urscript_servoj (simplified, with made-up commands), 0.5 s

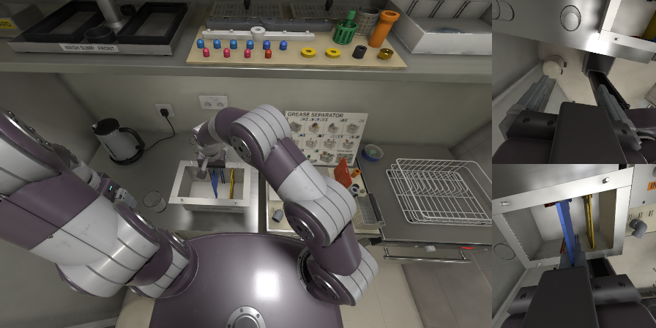R joints -44 40 15 81 0 44 44, 399 135 253, 0 0 -100, -1 -100 0, 7. L joints 53 -1 13 129 1 39 -54, 219 400 357, 1 0 -100, 0 -100 0, 94. Torso joints 938. Base. Camera 13 5 901, 55 1 -83, 3 -100 0
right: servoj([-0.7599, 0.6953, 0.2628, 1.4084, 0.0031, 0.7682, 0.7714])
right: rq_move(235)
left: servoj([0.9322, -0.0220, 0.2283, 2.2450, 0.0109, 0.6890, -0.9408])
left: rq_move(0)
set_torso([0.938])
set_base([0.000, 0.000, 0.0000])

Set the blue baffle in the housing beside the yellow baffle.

right: servoj([-0.7586, 0.7994, 0.3073, 1.3703, 0.0034, 0.6573, 0.7698])
right: rq_move(255)
set_base([0.000, 0.000, 0.0001])
